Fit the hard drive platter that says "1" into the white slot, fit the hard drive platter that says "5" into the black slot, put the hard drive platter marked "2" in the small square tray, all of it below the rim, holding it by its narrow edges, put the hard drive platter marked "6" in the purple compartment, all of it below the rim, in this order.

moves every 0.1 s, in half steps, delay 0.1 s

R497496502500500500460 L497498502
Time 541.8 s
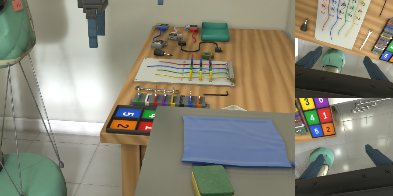C523 R468574518500600500494500400110e343533499 L513574662500600500494500400110e479537784

R494506505500498500460
R489522508500494500460
R486538511502492499460
R481550511500490497460 L498496501
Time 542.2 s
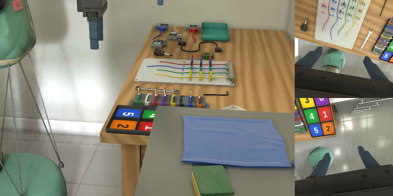C523 R467577519500600501497501400063e343536498 L513574663500600500494500400110e480537784

R478560514500488497460e490542493
R478570521503484498479e482484503
R475574523503480498500e480460507
R478586531502476496500
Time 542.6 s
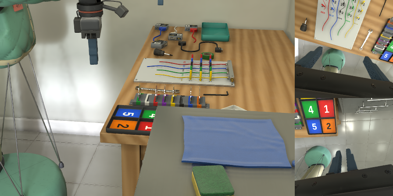C523 R464592523502600503508502400014e339542497 L513574662500600500494500400110e480537783

R487592540502472496500
R498594548504466495500
R510582554505464494500 L500498500
R520560557505464494500
